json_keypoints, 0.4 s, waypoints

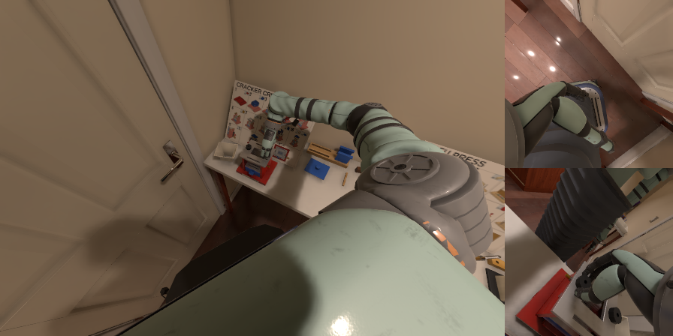R 402 -296 995, 0 0 -100, -56 83 -1, 21, tips 13 20 104, 18 56 106, 3 52 106. L 160 205 618, 53 -68 -51, 27 -43 86, 81, tips 13 10 103, 18 -89 104, 3 -90 105. Base. Head -29 57. Camera 53 -33 1562, 47 -26 -84, -48 -88 0
{"right": {"points": [401.2, -295.8, 1115.3, 413.0, -313.4, 995.4, 390.2, -279.2, 995.2], "thumb": [12.9, 20.3, 104.4], "index": [18.0, 55.8, 105.6], "middle": [3.2, 52.3, 106.4]}, "left": {"points": [96.4, 286.1, 678.6, 173.8, 183.0, 661.0, 146.8, 226.6, 574.5], "thumb": [12.7, 10.4, 103.3], "index": [17.8, -89.1, 104.2], "middle": [3.4, -89.6, 105.2]}, "base": [0.0, 0.0, 0.000], "head": [-0.499, 0.999]}

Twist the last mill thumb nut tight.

{"right": {"points": [400.9, -296.0, 1114.7, 404.2, -307.4, 994.8, 397.6, -285.9, 994.7], "thumb": [13.8, 33.0, 102.0], "index": [17.0, 46.2, 102.8], "middle": [3.2, 48.9, 103.8]}, "left": {"points": [96.1, 286.1, 679.1, 173.2, 182.7, 661.7, 146.6, 226.4, 575.1], "thumb": [12.7, 10.3, 103.3]}, "base": [0.6, 0.5, 0.001]}
